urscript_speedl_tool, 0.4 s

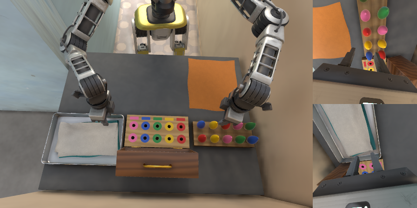R -186 660 197, -1 98 -19, 6 19 98, 34. L 278 619 200, 0 100 0, -37 0 -93, 56. Base. Camera 1561, 2 93 37, 100 -2 0

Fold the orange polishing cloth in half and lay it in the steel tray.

speedl(in_tool([-0.211, 0.083, -0.013, -0.17, 0.04, 0.25]), a=5) # right
rq_move(158) # right
speedl(in_tool([0.000, 0.000, 0.000, 0.00, 0.00, 0.00]), a=5) # left
rq_move(125) # left
set_base([0.000, 0.000, 0.000])
